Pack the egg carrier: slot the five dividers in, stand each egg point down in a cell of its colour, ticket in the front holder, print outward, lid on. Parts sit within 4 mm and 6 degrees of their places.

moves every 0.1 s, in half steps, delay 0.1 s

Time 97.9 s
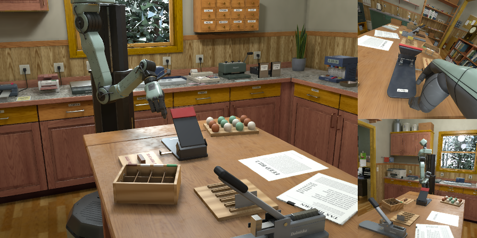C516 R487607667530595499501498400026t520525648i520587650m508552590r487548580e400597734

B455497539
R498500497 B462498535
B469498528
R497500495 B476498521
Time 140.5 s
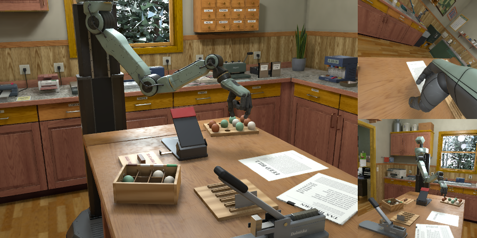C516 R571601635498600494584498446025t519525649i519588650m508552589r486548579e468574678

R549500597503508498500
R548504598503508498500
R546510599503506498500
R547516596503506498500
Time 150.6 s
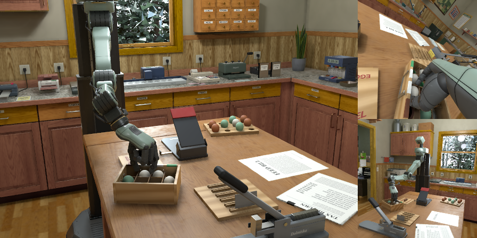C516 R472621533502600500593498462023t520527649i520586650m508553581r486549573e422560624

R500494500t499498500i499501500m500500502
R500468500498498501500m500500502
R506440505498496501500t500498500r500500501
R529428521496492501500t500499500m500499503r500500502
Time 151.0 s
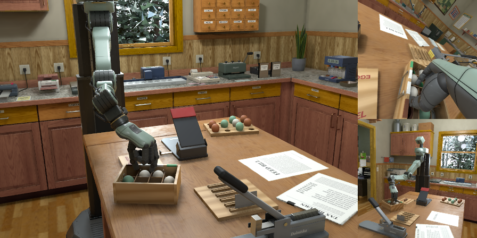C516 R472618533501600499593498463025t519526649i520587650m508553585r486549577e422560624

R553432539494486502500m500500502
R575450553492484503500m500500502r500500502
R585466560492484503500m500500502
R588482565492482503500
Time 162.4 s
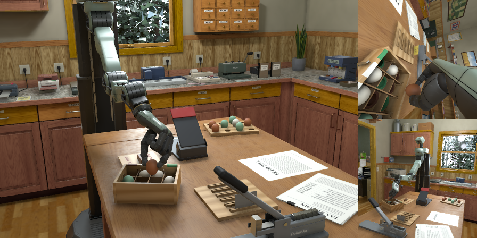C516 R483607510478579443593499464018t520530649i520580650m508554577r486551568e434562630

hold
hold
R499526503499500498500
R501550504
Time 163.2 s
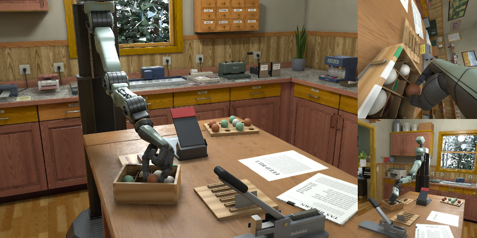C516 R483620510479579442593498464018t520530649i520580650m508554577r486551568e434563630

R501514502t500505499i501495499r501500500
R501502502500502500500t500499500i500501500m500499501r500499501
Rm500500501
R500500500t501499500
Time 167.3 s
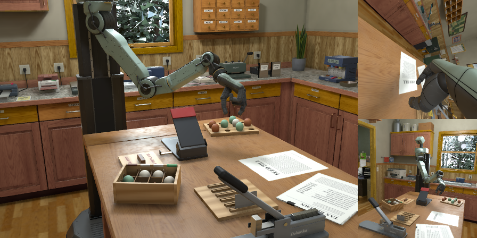C516 R562594622485586452595498468025t519525649i519587650m508552590r486549579e466577682

R526500620504498499500
R525500621
R520500622504498499500
R519498623
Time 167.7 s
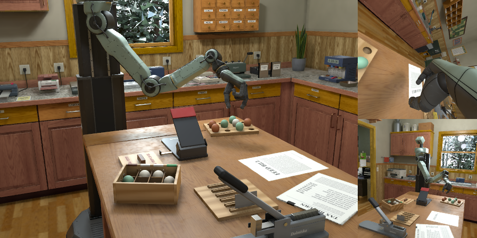C516 R568594649487587453595498470025t519525649i519587650m508552590r486549579e468578694

R516500622504498499500
R513504622
R510510621504500499500
R508520621504498499500
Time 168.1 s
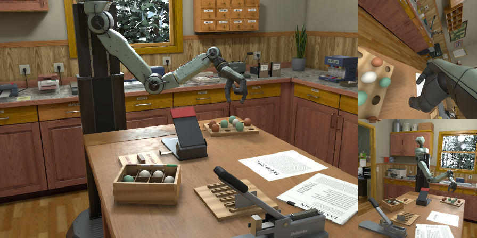C516 R571594676488589455596498471025t519525649i519587650m508552590r486549579e470577705

R507536616504498499500
R506552608
R506570586504498499500
R503584561
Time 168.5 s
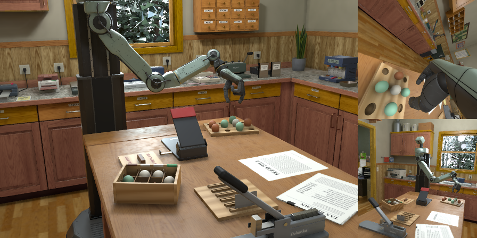C516 R573602702489590457596498471025t519525649i519587650m508552590r486549579e469577716

R501574533
R501552512503498498500
R499526503
R499508498
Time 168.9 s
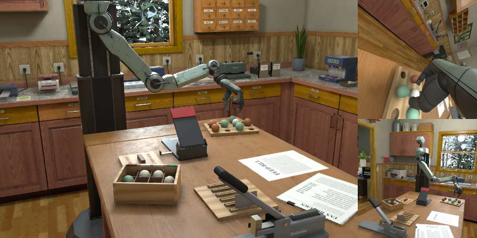C516 R574617711490590458596498472025t519525649i519587650m508552590r486549579e467578719

hold
hold
R498518501
R498536501
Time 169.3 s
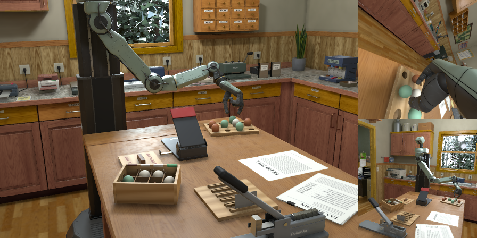C516 R574618711490591459596498473026t519525649i519587650m508552590r486549579e466579719

R497540499
R500534500500500500500
R500520500
hold
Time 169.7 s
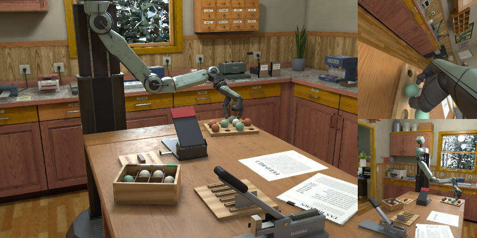C516 R573626711490591459596498472026t519525649i519588650m508552590r486549579e466579719

hold
Rt500502500i500497500
Rt500505500i501493500
hold
Rt500504500i501493500
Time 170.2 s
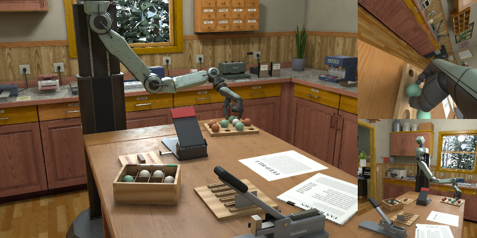C516 R573626711490591459596498472022t520527649i520585650m508552590r486549579e466579719

Rt500500499i500497499
Rt501507499i501490498m500500498r500500499
Rt501515497i502484496m501500496r500500496
Rt502520496i503480495
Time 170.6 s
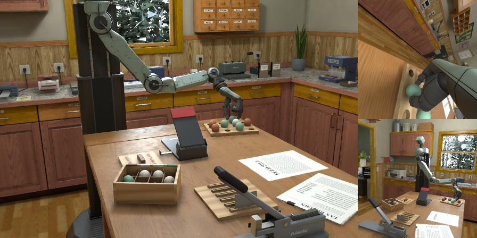C516 R574626711490591459596498472019t520528648i520582650m508552589r486549579e466579719

Rm500500496r500500496
Rt502520495i503480494m500500496r500500497
Rm500500496r500500497
Rm500500496r500501497
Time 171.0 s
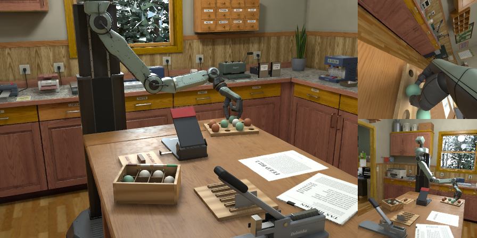C516 R574626711490591459596498472017t519530649i521581650m508552584r486549574e466579719

hold
R498496501m500500496r500501497
R498470501
R500440500m500501497r500501497
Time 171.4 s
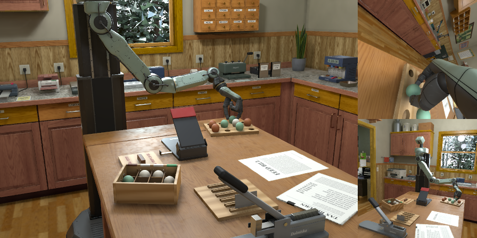C516 R573626711490591459596498472017t519530649i521580650m508552580r486550571e465579719

R502424499
R499424491
R495426465499502503500
R494434434499504503500
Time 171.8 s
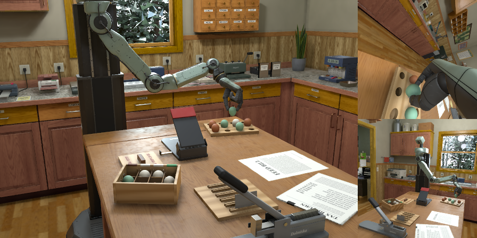C516 R573612710490591459596498473018t519530649i521580650m508553577r486551568e467578719

R491452409500504500500
R489470396500504500500
R486484391500504500500
R486490391500504500500
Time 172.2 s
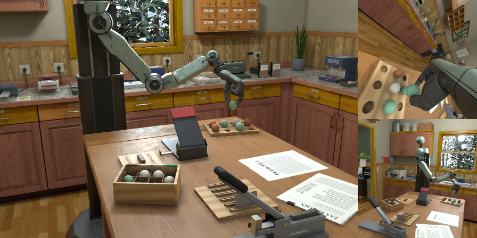C516 R571601692489591460595499470018t519530649i521580650m508553577r486551568e468578711

R483496390498504501500
R483498390498504501500
R481498392500504500500
R481498392499504498500
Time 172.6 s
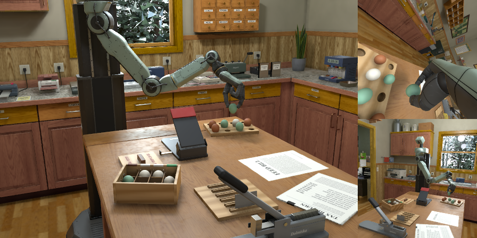C516 R568599668487591460595499467018t519530649i521580650m508553577r486551568e466580701

R477500392
R475500393498504501500
R473498393
R471498394499504498500
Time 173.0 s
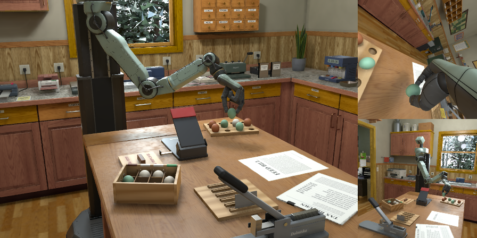C516 R562599641486591460594499465018t519530649i521580650m508553577r486551568e464580688

R468500393499504498500t503520495i502481495m500501499r500501499
R465500396500504500500
R463498397
R459498397499504498500
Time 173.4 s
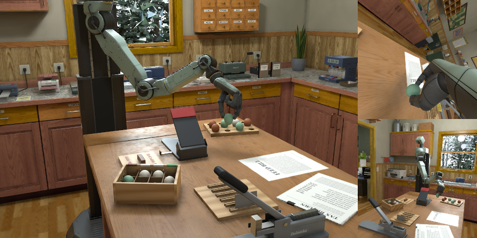C516 R556599621485591461593499462018t519530649i520580650m508554576r486552567e462580680

R455500400
R452500402498504501500
R448500402
R446500404500504500500
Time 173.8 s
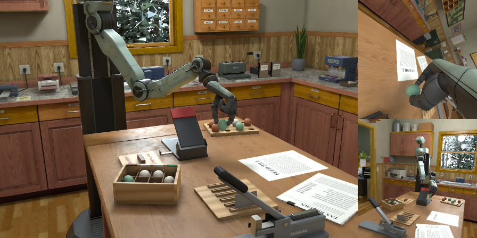C516 R547599598484591461592499460018t520530649i520580650m508554576r486552567e459579671

R443500406
R441498407499504498500
R438498409
R435500412500504500500
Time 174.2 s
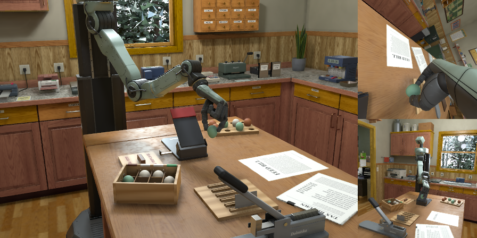C516 R534599577483591461591498458018t520530649i520580650m508554576r486552567e454577661

R431498414
R431498417498504501500
R429500418
R426500417500504500500
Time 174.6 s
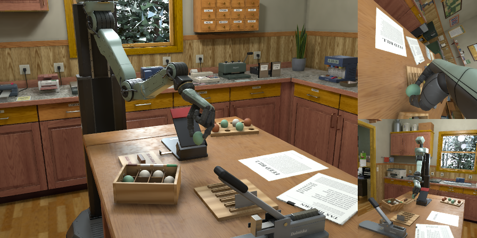C516 R519599558482591462589499455018t520530649i520580650m508554576r486552567e449575652

R423498419
R422500422499504498500
R422500422
R421500423498504501500
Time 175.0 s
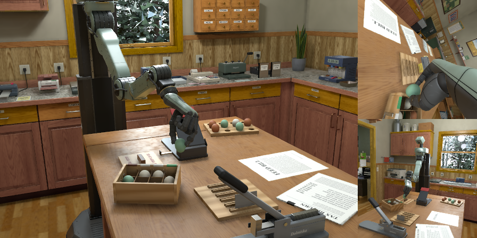C516 R503599540482591462588498453018t520530649i520580650m508554576r486552567e442571642

R419504424
R420506426500504500500
R420510426
R424516431500504500500
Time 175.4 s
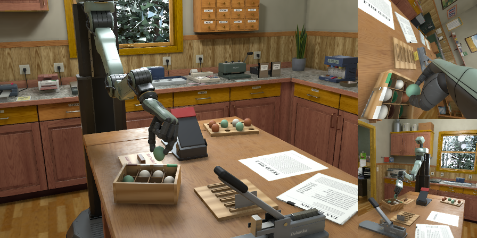C516 R485600523480591463587499451018t520530649i520580650m508554576r486552567e435565633

R438526445
R458530463497502499500
R479522483
hold
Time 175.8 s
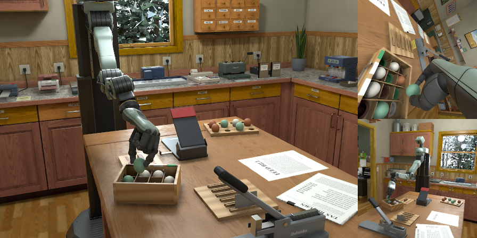C516 R471606511480591463586499449018t520530649i520580650m508554576r486552567e429559625

hold
hold
hold
hold
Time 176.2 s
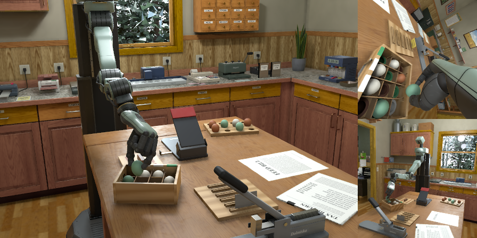C516 R471606510480591463586498449018t520530649i520580650m508554576r486552567e429559625

R503524501
R504548499
R503558501
R500552500500500500500
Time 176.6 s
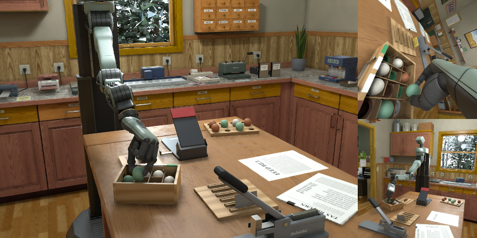C516 R471613510480591463586498449018t520530649i520580650m508554576r486552567e429559625

R499542503
R500526500t502515496i502485496
R500514500t501505499i501495499
Rt500499500i500501500
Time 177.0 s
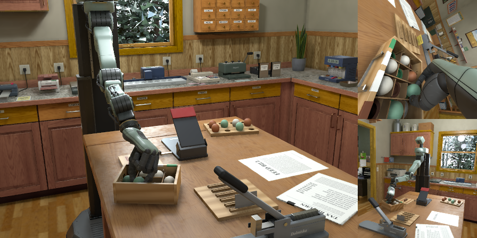C516 R471621510479591463586499449019t520530649i520581650m508554576r486552567e429559625

hold
Ri500501500
Rt500499500
Rt500497500i500502500
Ri499503500
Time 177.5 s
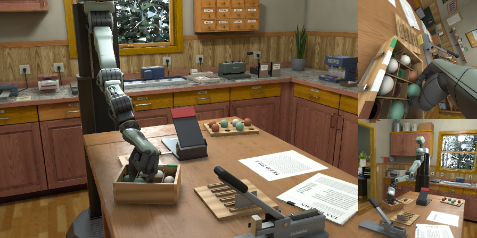C516 R471622510480591463586498449022t520528649i520583650m508554576r486552567e429558625

Rt500499500m500499506r500498505
Rm500499507r500497507
Rt500501500m500499507r500499506
Ri500501499m500499503r500499504
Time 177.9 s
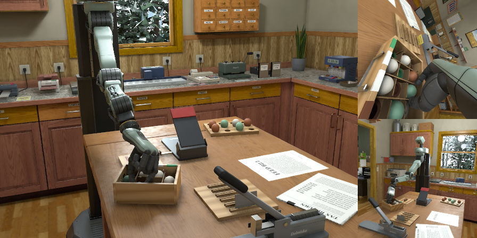C516 R471622510480591463586498449024t519526649i520585650m508553580r486550571e429559625

Rm500500502
Rm500500501
Rm500500502r500500501
R500494500t500498500i500502501m500500502r500500502
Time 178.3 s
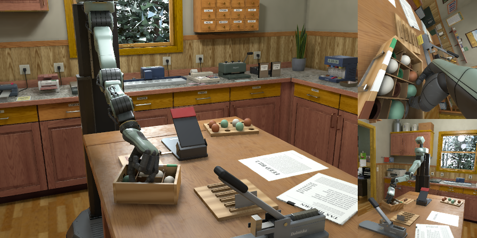C516 R471622510480591463586498449023t520527649i520585649m508553584r486549575e429559625

R501468502m500500503r500500503
R505440504r500500503
R525426519502500499500m500500503
R547428536504500499500
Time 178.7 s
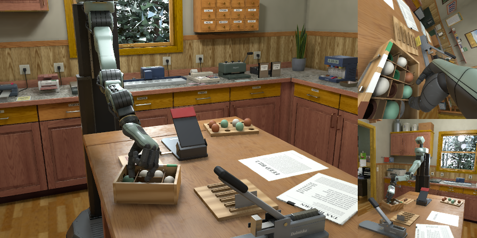C516 R472615511480591463586498449026t519525649i520587650m508552587r486549578e429560626

R565446552504502499500r500500501
R579466562
R585480568504502499500m500500501
R586486569
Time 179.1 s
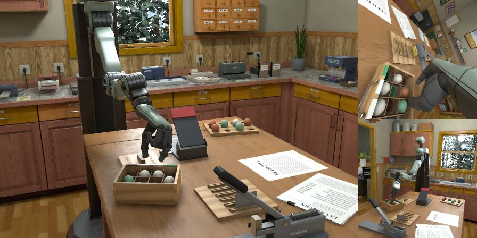C516 R485603521480591465586498448026t519525649i520588650m508552589r486549579e435564631

R584492569503502498500
R582496570
R580498571504500499500
R580500574
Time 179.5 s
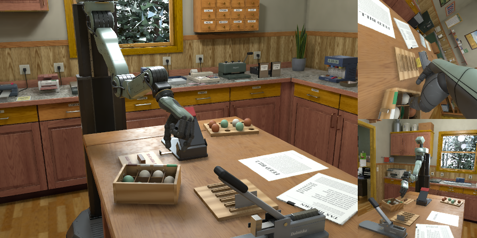C516 R503601537481592467585498447026t519525649i520588650m508552589r486549580e443568639

R578500575503502498500
R576500576
R573500578502502499500
R573500581503502498500
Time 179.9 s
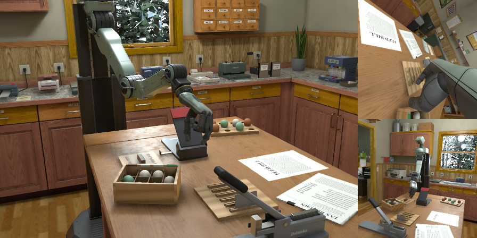C516 R520601553482593469584499446026t519525649i520588650m508552589r486549580e451570647

R569500583
R567498583504500499500
R563500585504500499500
R563498588503502498500
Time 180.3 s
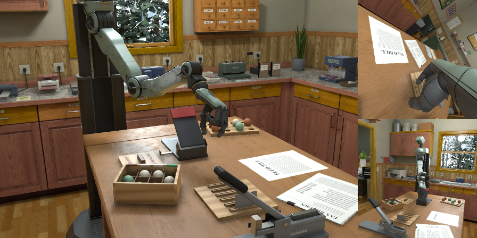C516 R536601572482594471584499445026t519525649i520588650m508552589r486549580e458572656

R558500591
R554500594503500498500
R551500596
R548500595504502499500
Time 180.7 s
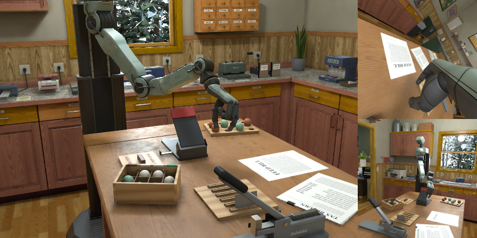C516 R549601592483595473583499445026t519525649i520588650m508552589r486549580e463573665

R544500596
R541500598503502498500
R538500602
R534498603503500498500
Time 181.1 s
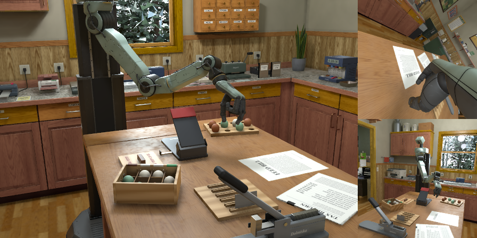C516 R559601613484596475582499443026t519525649i520588650m508552589r486549580e467574675

R531498602
R528500602504502499500
R527500603
R524500605
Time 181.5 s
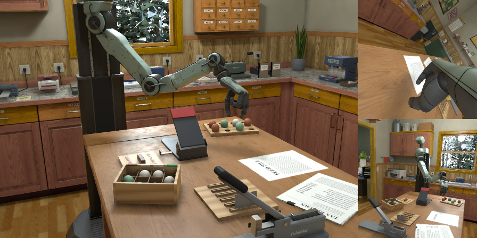C516 R566601636485596477582499443026t519525649i520588650m508552589r486549580e470575685

R522500606503500498500
R520502607503502498500
R519506606504502499500
R516510605
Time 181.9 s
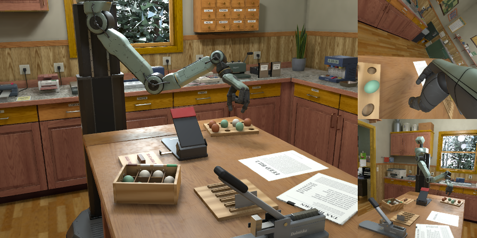C516 R571601659486597479581499442026t519525649i520588650m508552589r486549580e472575695

R515516604503500498500
R514526602503502498500
R513542593504502499500
R511554580
